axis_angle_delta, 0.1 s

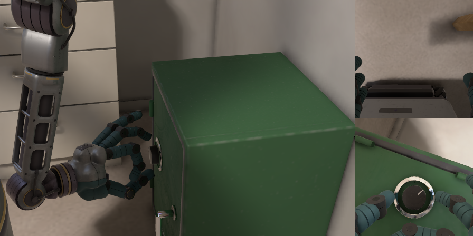R 56 -700 309, -34 -93 -15, 25 -25 94, 84, tips 0 -55 232, 37 116 235, 0 57 235, -37 -34 156. L 546 -76 376, 0 0 -100, 0 -100 0, 202, tips 0 120 232, 37 -117 234, 0 -117 234, -37 -117 234. Camera -555 145 1100, 43 -73 -53, -85 -53 3

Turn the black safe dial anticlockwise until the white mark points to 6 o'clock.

right position: -0.3 -0.3 0.0; rotation: 0.76 0.28 -0.59 0.1; gripper: 8.3; thumb: 0.0 0.0 0.0; index: 0.0 0.0 0.0; middle: 0.0 0.0 0.0; ring: 0.0 0.0 0.1
left position: 0.0 0.0 0.0; rotation: -0.52 -0.86 -0.03 0.1
